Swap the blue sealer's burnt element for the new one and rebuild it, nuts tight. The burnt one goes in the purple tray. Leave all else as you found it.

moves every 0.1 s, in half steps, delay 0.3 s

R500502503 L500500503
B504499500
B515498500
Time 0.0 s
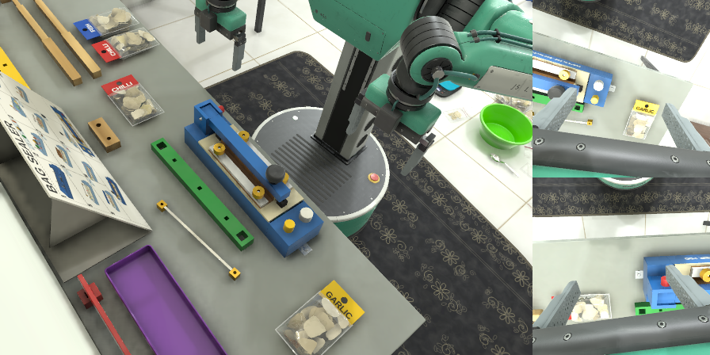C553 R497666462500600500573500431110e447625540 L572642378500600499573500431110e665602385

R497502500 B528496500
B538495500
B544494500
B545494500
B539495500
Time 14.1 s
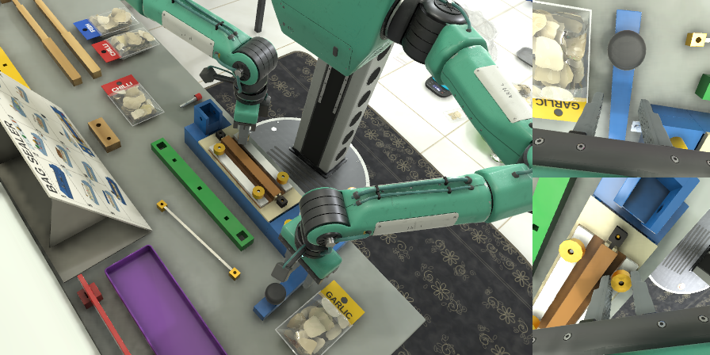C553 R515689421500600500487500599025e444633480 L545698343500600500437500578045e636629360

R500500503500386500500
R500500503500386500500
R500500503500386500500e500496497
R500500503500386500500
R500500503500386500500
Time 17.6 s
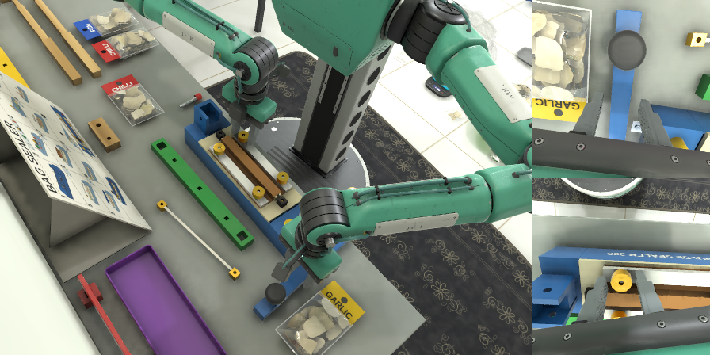C553 R516689421499600500564501423037e444633480 L545698343500600500437500578045e636628360

R501500501500430500500e499492499
R500500503500390500500
R500500503500382500500
R500500503500382500500e499494499
R500500503500384500500
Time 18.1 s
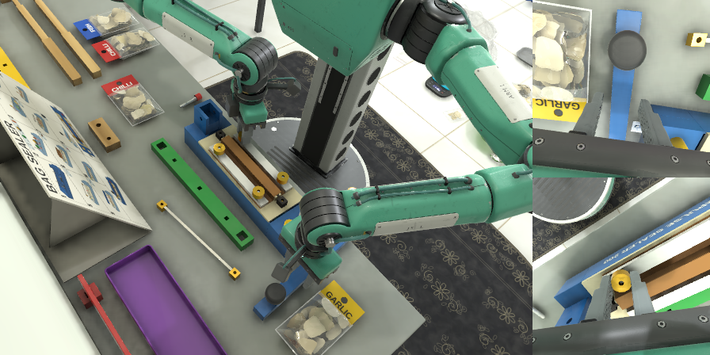C553 R516689421500600500551500414023e444633480 L545698343500600500437500578045e636629360

R500500503500384500500
R500500503500382500500e499496499
R500500503500382500500
R500500503500384500500
R500500503500384500500e499494499
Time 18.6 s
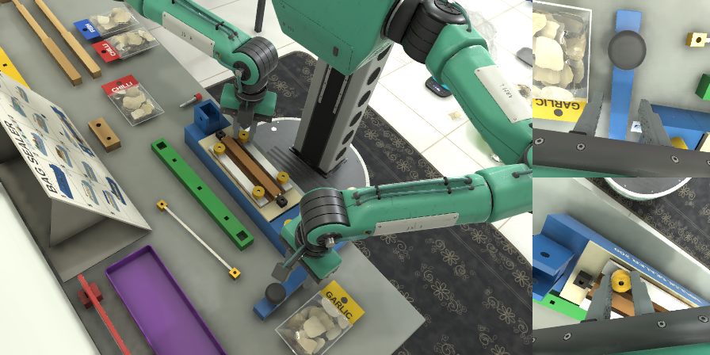C553 R516689421500600500600500509023e444633480 L545698343500600500437500578045e636628360

R500500503500384500500
R500500503500384500500
R500500503500382500500e500496497
R500500503500382500500
R500500503500384500500
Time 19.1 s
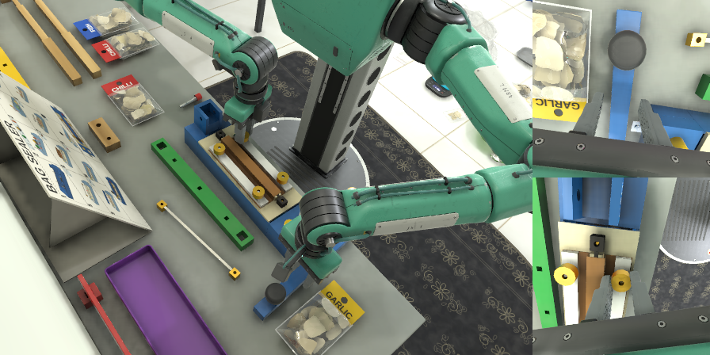C553 R516689421500600500525500597023e444633480 L545698343500600500437500578045e636628360

R500500503500384500500e500494497
R500500503500384500500
R500500503500384500500
R500500503500382500500e501494496
R500500503500382500500
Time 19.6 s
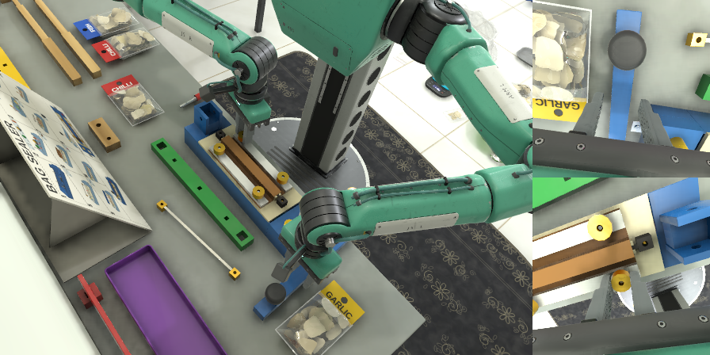C553 R516689421500600500431500573023e444633480 L545698343500600500437500578045e636628360

R500500503500384500500
R500500503500384500500
R500500503500392500500e500492497
R500500503500432500500
hold
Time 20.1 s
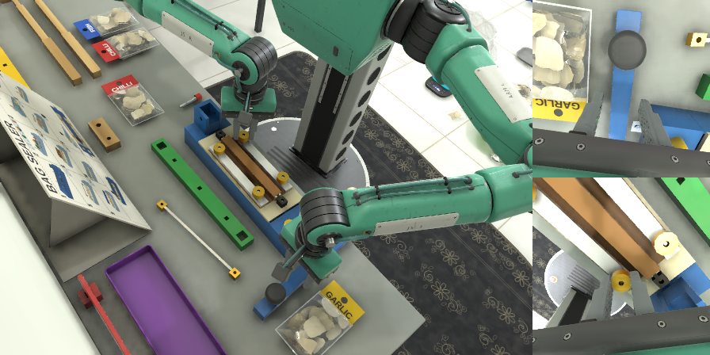C553 R516689421500600500405500470023e444633480 L545698343500600500437500578045e636628360

hold
hold
hold
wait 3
R499498504500548500513
R499500504499598501500
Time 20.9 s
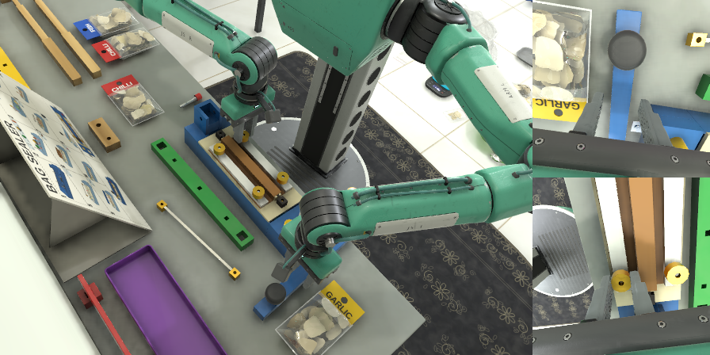C553 R516689421500600500424500434023e444633480 L545698343500600500437500578045e636628360

R499500504499616501500e499492499
R500500503500618500500
R500500503500616500500
R500502503500616500500e499496499
R500502503500618500500
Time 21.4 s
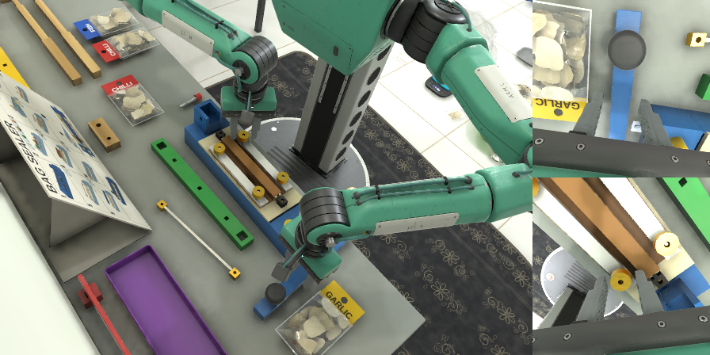C553 R515688421500600500401500510036e444633480 L545697343500600500437500578045e636628360

R500502503500618500500e500496497
R500502503500616500500
R500500503500616500500e499494499
R500500503500616500500
R500502503500616500500
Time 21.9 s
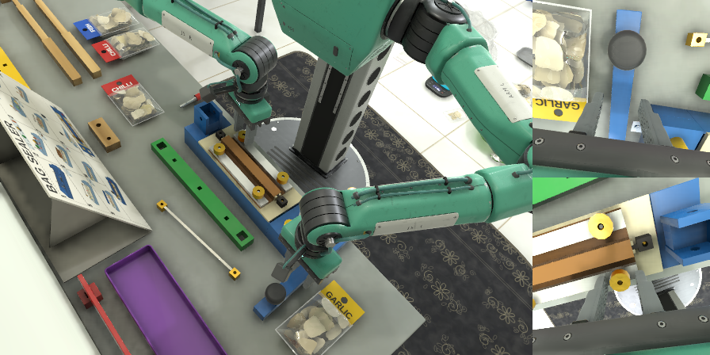C553 R516689421500600500466500594036e443633480 L545698343500600500437500578045e636628360

R500502503500616500500e499496499
R499500501500616500500
R500500500500618500500
R500502503500618500500e500494497
R500502503500616500500
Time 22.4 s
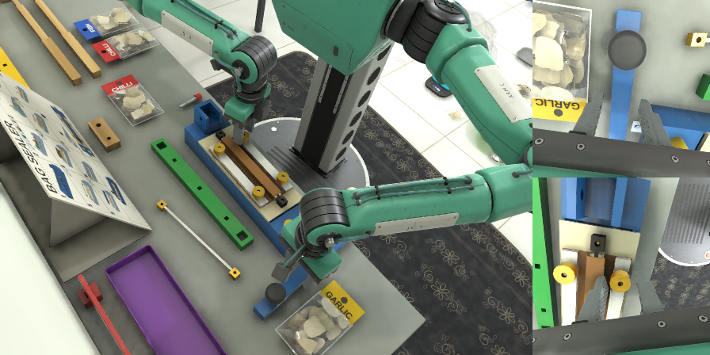C553 R515688421500600500569500572036e443633480 L545698343500600500437500578045e636628360

R500500503500616500500
R500502503500616500500e501494499 Le497498500
R500502503500616500500
R500500503500616500500
R500500503500616500500
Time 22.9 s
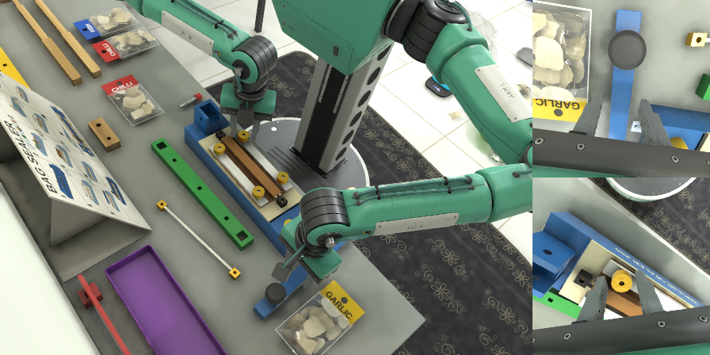C553 R516689421500600500595500469036e444632480 L545698343500600500437500578045e636628360

R500502503500618500500e503496497
R500502503500602500464
R500502503500518500500
R500502503500428500500e500494500
R500500506500388500500
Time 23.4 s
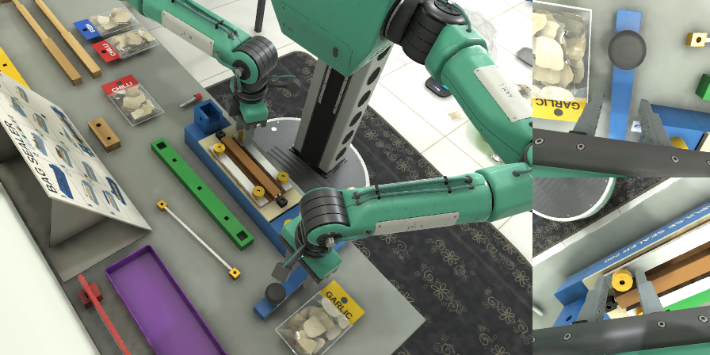C553 R516688421500600500518500402036e444632480 L545697343500600500437500578045e636627360

R500500506500382500500
R500500506500382500500
R500500506500382500500e499492501
R500500506500382500500
R500500506500382500500
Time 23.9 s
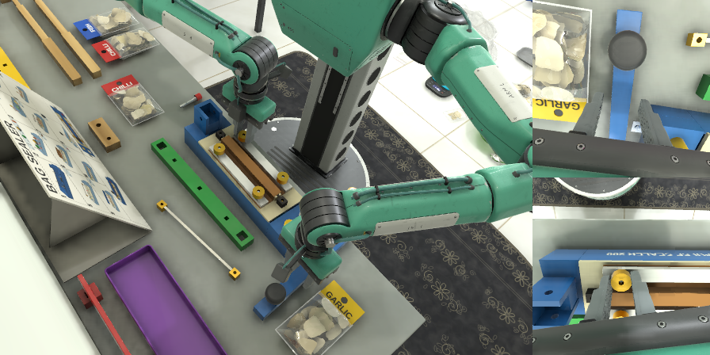C553 R516689421500600500589500454025e444633480 L545698343500600500437500578045e636627360

R499500504500380500500
R499500504500380500500e499496501
R499500504500382500500 Le496506499
R499500504500382500500
R499500504500382500500e499496501
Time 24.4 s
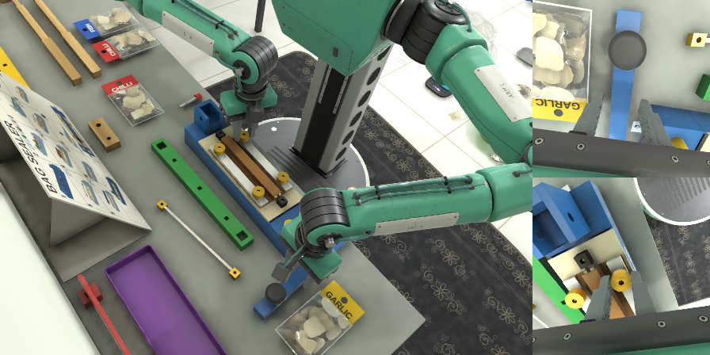C553 R516689421500600500580500560025e444633480 L545698343500600500437500578045e636627360

R499500504500382500500
R499500504500382500500
R499500504500382500500e503494500
R499500504500382500500
R499500504500382500500
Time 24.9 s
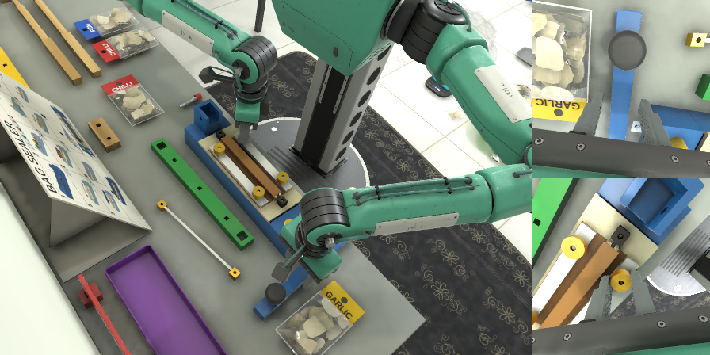C553 R516689421500600500481500598025e443633480 L545698343500600500437500578045e636628360

R499500504500382500500e500494500
R499500504500382500500
R499500504500382500500
R499500504500382500500
R499500504500382500500e503494500
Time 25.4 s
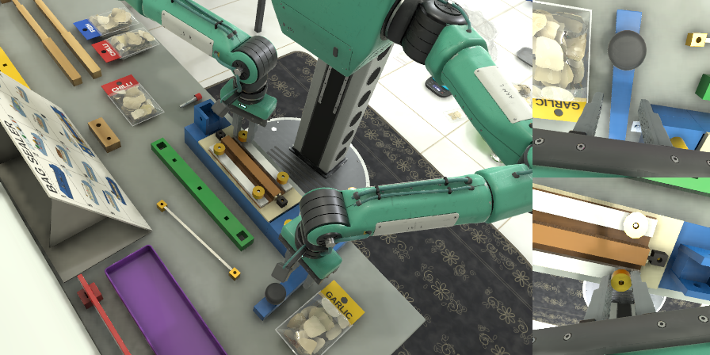C553 R516688421500600500403500526025e444633480 L545698343500600500437500578045e636628360

R499500504500390500500
R499500504500430500500
hold
hold
hold
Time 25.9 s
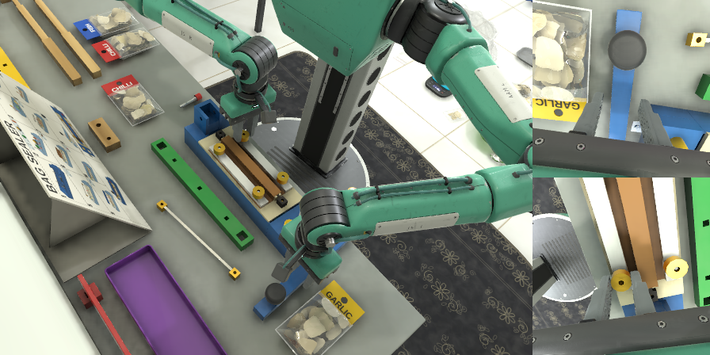C553 R516688421500600500423500436025e444633480 L545698343500600500437500578045e636628360

R499500504500548500511
R499500504500596500500e499494499
R500500503500614500500
R501502501500616500500e500494497
R501502501500616500500
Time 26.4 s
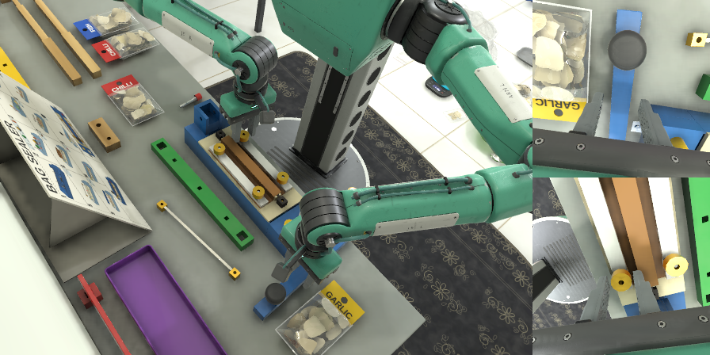C553 R515688421500600500406500465036e443633480 L545698343500600500437500578045e636628360

R500500503499614501500
R499502504500614500500e499494499
R500502503500616500500
R500500503500616500500
R500500503500614500500e499496499
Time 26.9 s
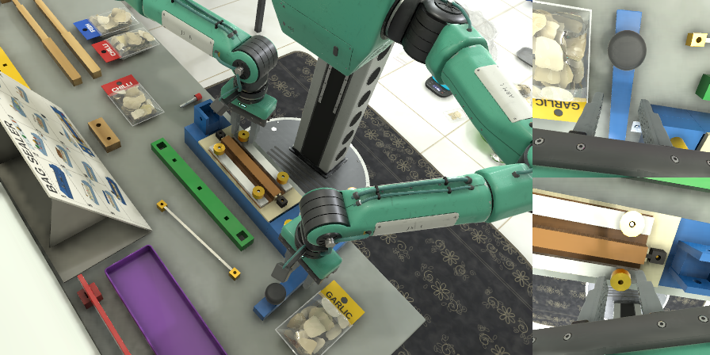C553 R516688421500600500427500568036e443633480 L545698343500600500437500578045e636628360

R499500501500614500500
R500502503500616500500e500494497
R500502503500616500500
R500500503500614500500
R500502503500614500500e501494499 Le497498500
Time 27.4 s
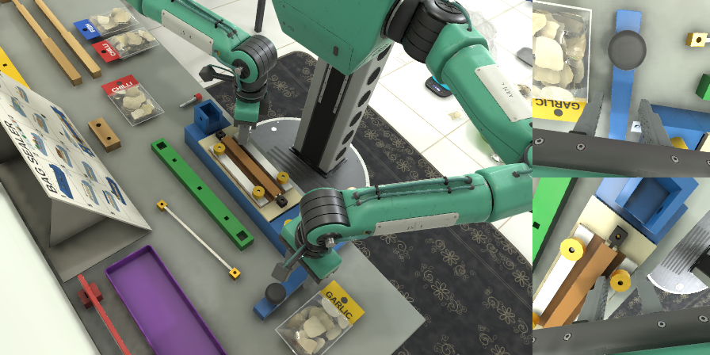C553 R516688421500600500529500596036e443632480 L545698343500600500437500578045e636628360

R500502503500614500500
R500500503500616500500
R500500503500616500500
R500502503500614500500e503494497
R499502501500598500464 Le496500499
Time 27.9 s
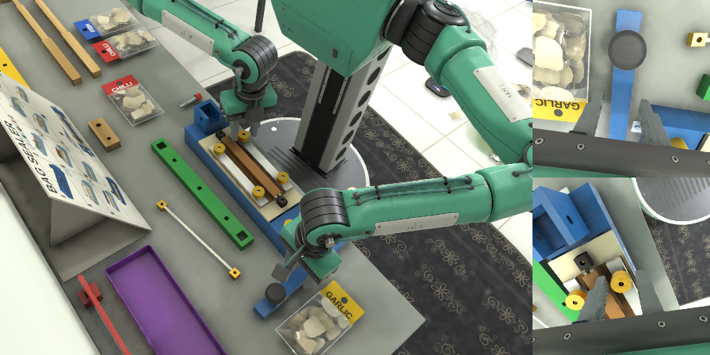C553 R516688421500600500598500518036e444632480 L545698343500600500437500578045e636628360

R499502501500518500500
R500502503500430500500
R500500503500392500500e500492500
R500500503500384500500
R500500503500384500500
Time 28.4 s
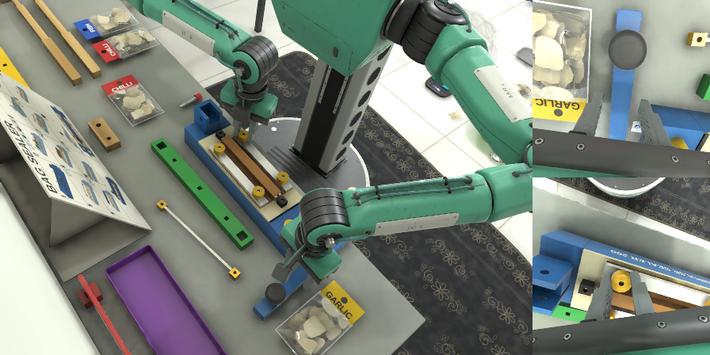C553 R516688421500600500598500481023e444633480 L545698343500600500437500578045e636628360

R500500503500384500500
R500500503500384500500e500494500
R500500503500386500500
R502500504500386500500
R502500504501384499500
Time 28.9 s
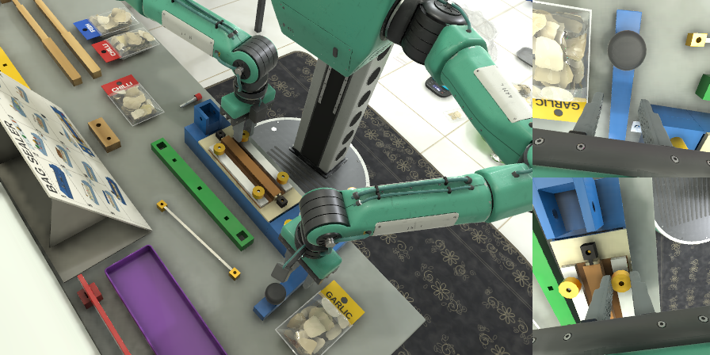C553 R515688421500600500561500579023e444632480 L545698343500600500437500578045e636628360

R502500504501384499500e500494500
R502500504500384500500
R502500504500384500500
R500500506500386500500
R500500506500386500500e501494499
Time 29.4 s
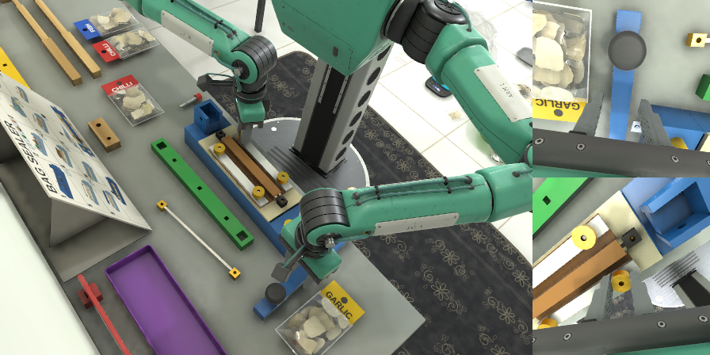C553 R515688421500600500457500590023e444632480 L545698343500600500437500578045e636627360

R500500506501384501500 Le496508499
R500500506501384501500
R500498506500386500500
R500500506501386499500e500496500
R500500506501392499500
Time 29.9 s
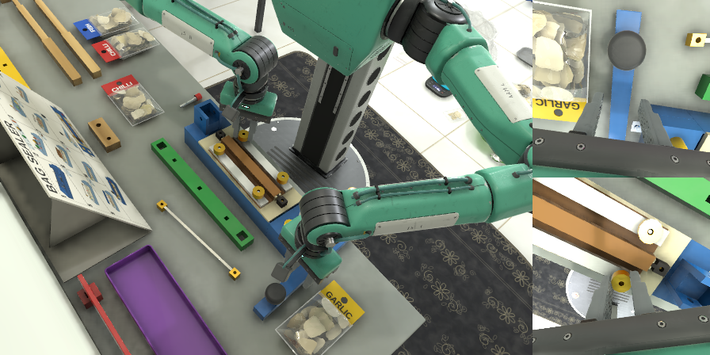C553 R516688421500600500400500502023e444633480 L545698343500600500437500578045e636629360

R500496506501434501500
R499494504501478501500
hold
R499498504
hold
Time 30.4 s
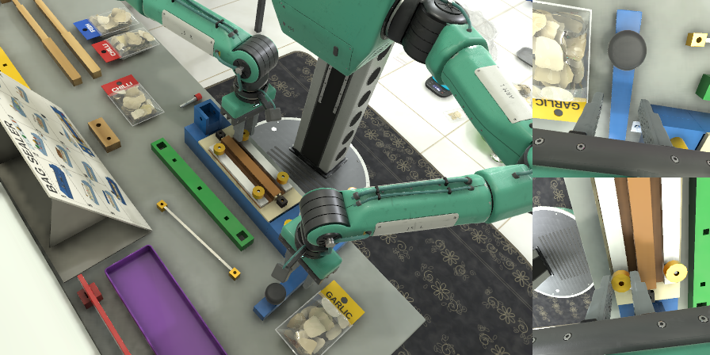C553 R516687421500600500425500434023e444632480 L545698343500600500437500578045e636628360

hold
R499486504 L500488503
R496470507500502500500 L499472504500502500491
R484458515500510500500 L496452510500510500500
R468456523500522500500 L491440522500518500500
R442462539500530500500e460472558 L475438551500528500500
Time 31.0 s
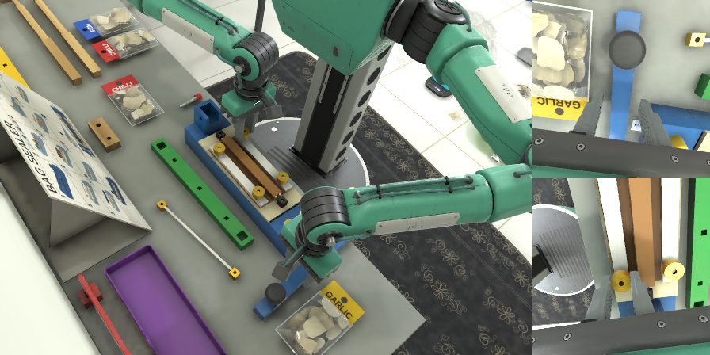C553 R515684422500600500425500434023e443631480 L545695343500600500438499578036e637628360

R418476555500536500500e449476583 L460444580500534500500e466470496
R405488562500538500500 L449464597499536499500e450476492
R407502564500538500500 L447484606500536500500e442482493
R412524561501538501500 L448502607501536499500
R419544556501538501500 L451512601500534500500
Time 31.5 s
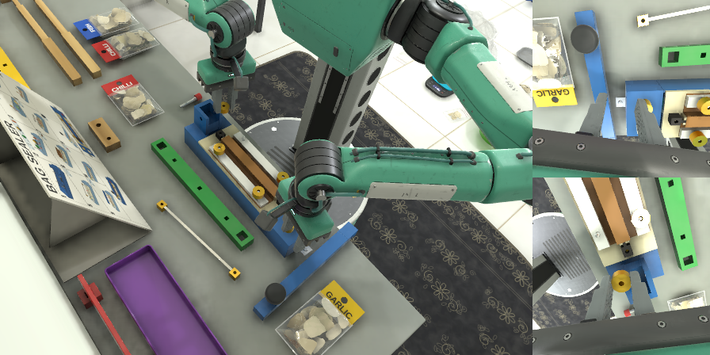C553 R498675433500600500409500458023e432625499 L537680359500600500461500592036e630622359

R436570544500538500500 L460524583501530501500
R455588532500536500500 L472534561501524501500
R475586518501530501500 L486542530500514500500e469508499
R490574508499524501500 L498542509
R500564503499514501500 L503526500
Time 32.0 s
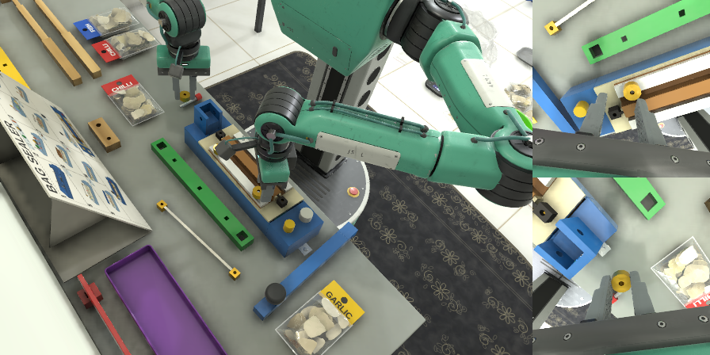C553 R478690446501600500400501494023e424634521 L525684383500600500490500599036e614622358

R503554503e501518499
R501534501 L501502501
R501518501
hold
hold
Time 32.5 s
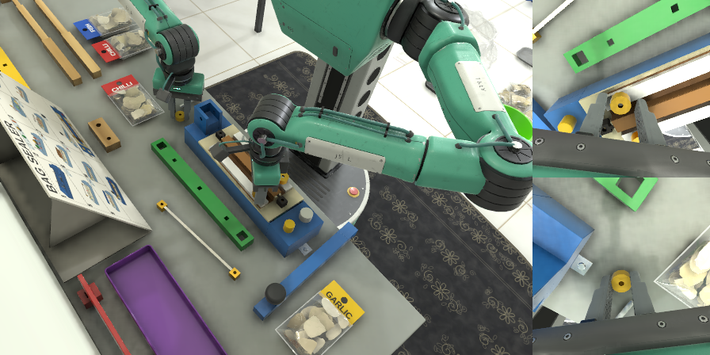C553 R476706447500600500400500505023e424642523 L524690384500600500492500600036e613624357

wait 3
R500502500
hold
hold
R501500501
hold
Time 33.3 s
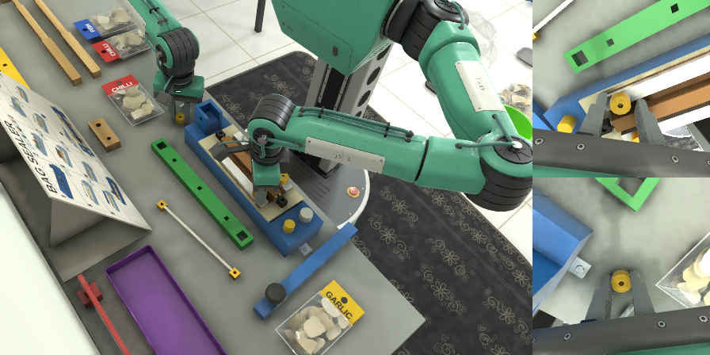C553 R476707447500600500400500505023e424642523 L524690384500600500492500600036e613624357

R501500501500500500513 L500500503500492500464
L501500501500452500500
L502500504500410500500e500496500
L502500504500392500500
R500498503 L500500503500388500500e496490502
R501482501 L500500503499386499500
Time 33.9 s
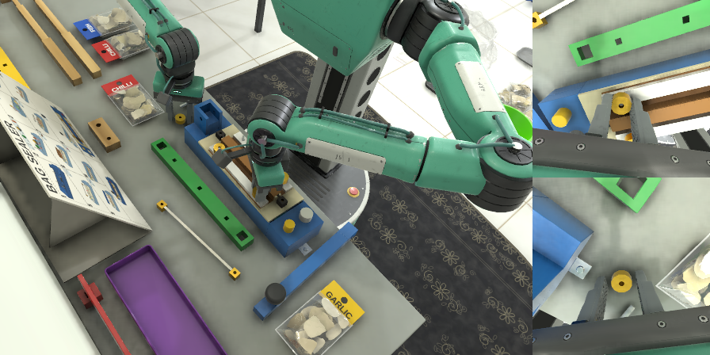C553 R476707446500600500400500505036e424642523 L524690384500600500457500590023e613624357

R501468501500508500500 L500500503499386499500
R500476503500546500500 L500500503499388499500e497490500
R500492503500588500500 L500500503499388499500
R501498501500606500500e500502500 L500500503499388499500
R500500500500608500500 L501500501499388499500
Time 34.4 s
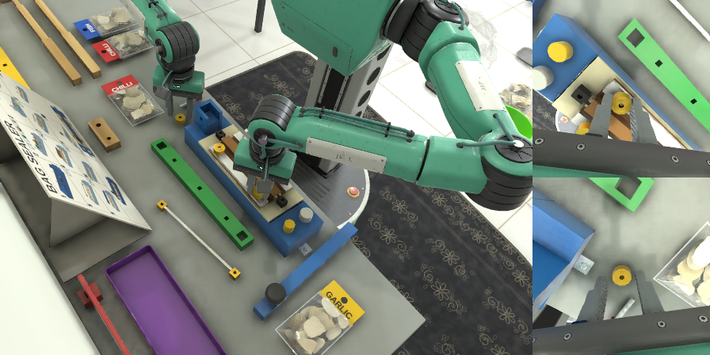C553 R476702446500600500402500521036e424640523 L524690384500600500400500505023e613623357

R500500500500608500500 L501500501499388499500
R500498503500610500500e500500500 L501500501499386499500e493492502
R500498503500610500500 L500500503500386500500
R501498501500608500500 L502500504500388500500e496490502
R501500501501608501500 L502500504500388500500
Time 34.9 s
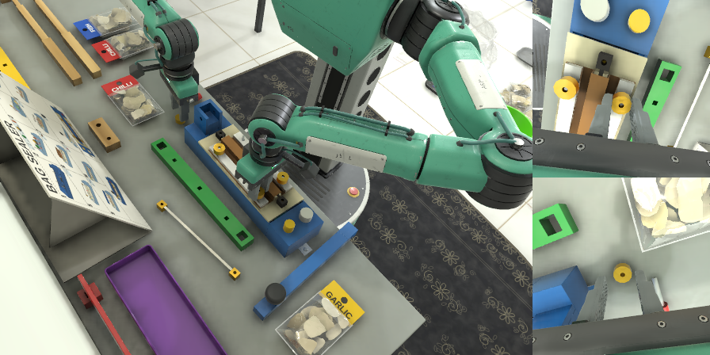C553 R476701446500600500468500595036e424642523 L524690384500600500449500414023e613622358

R501498501501608501500 L502500504499388499500
R501498501500610500500e500500500 L502500504499388499500e493490502
R500498503500610500500 L502500504500388500500
R500498503500608500500 L502500504500388500500
R501500501500608500500 L502500504499388499500e493490502
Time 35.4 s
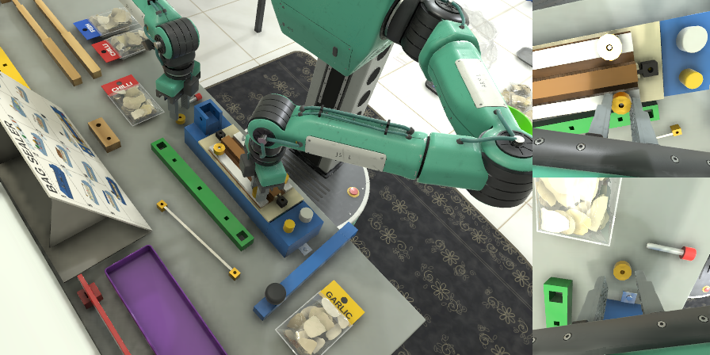C553 R476700446500600500566500575036e424644523 L524690384500600500551500414023e612621358

R501500501500608500500 L502500504499386499500
R500498503500608500500e501502499 L502500504499386499500e496490502
R500498503500610500500 L502500504499388499500
R501498501500610500500 L502500504499388499500e493490502
R501498501500608500500 L502500504501388499500
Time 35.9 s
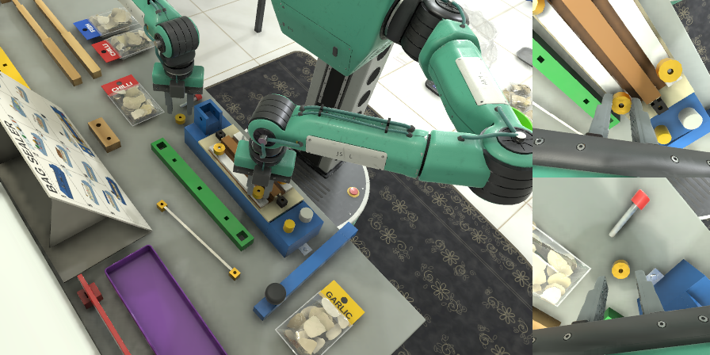C553 R476699446500600500598500481036e424647524 L524690384500600500600500505023e613619358

R501498501500608500500e501502499 L502500504501396499500e494490503
R501500501500610500500 L502500504500436500500
R500500503500610500500 L502500504500478500500
R500498503500608500500
R501498501500600500500e500504500
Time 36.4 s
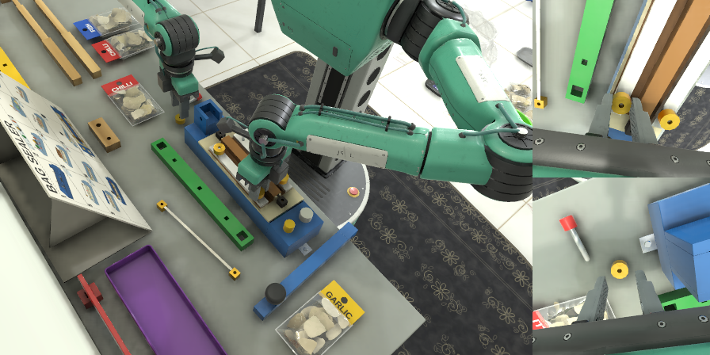C553 R476699446500600500533500405036e425649524 L524690384499600500557500582023e612618358

R501500501500562500500
R500500503499522501500
hold
hold
L500500503501550499513
